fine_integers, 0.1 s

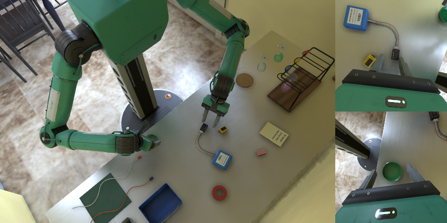R 399 -218 54, -17 50 -85, 95 31 0, 88. L 525 40 44, 14 -49 -86, -96 -28 1, 45. Camera 865 -349 1107, -43 23 -87, 64 76 -11
39859,-21785,5352,-15601,-21437,-4432,8800,52452,3954,4433,22048,-16468,6019,4501

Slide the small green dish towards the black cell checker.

39742,-21951,4467,-15600,-21436,-4420,8800,52430,3956,4449,22047,-16467,6020,4501
